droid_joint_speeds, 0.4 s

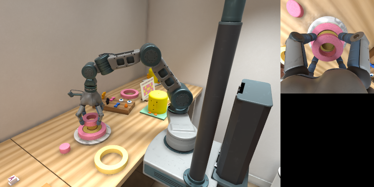R joints 60 -96 30 83 -1 63 131, 512 129 104, 5 5 -100, -7 -100 -5, 95, tips 0 -55 158, 57 0 158, 0 58 158, -56 0 158. Torso joints 584. Base. Camera -121 658 609, 48 -77 -41, -84 -54 3

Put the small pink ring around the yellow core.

[0.02, -0.01, 0.06, 0.05, 0.00, -0.11, -0.01, 0.43, 0.000, 0.000, 0.000, 0.000, 0.000, 0.000, 0.000, 0.000, 0.000, 0.000, 0.000, 0.000, 0.000, 0.000, 0.000, 0.000]
